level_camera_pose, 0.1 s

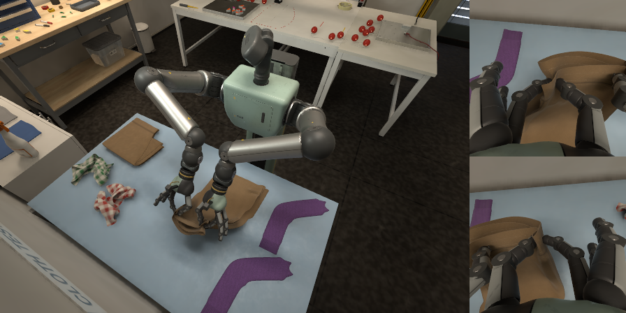R -233 833 362, -34 73 -59, -87 -1 49, 2, tips 0 -22 143, 23 78 145, 0 -2 143, -23 78 145. L -107 844 305, -33 74 -59, -87 1 49, 1, tips 0 21 144, 23 -77 145, 0 2 145, -23 -77 146. Base. Camera 1824, 0 80 60, 100 0 0
R442708340466573441413499549002t500500500i500500500m500500500r500500500 L473711326467574441413501549001t500500500i500500500m500500500r500500500 B500500500

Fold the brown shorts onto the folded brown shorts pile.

R442702341463567436413499549000t500514495m500482489 L473705327465568436413501548000t500486495m500520487r500499499
